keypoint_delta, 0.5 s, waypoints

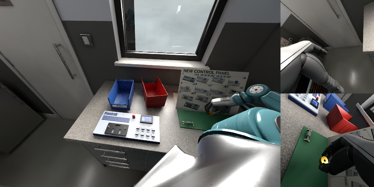R 440 476 361, 1 100 0, -85 0 53, 17, tips 15 30 124, 24 63 125, 6 61 125. L -485 214 30, 0 100 0, 60 0 -80, 96, tips 15 12 123, 21 -106 124, 4 -106 125. Base. Head -37 41. Camera 566, 0 66 75, 100 0 0

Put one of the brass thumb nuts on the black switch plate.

R368499481489500521508500477t500512496i499495498m500494497 L500500500
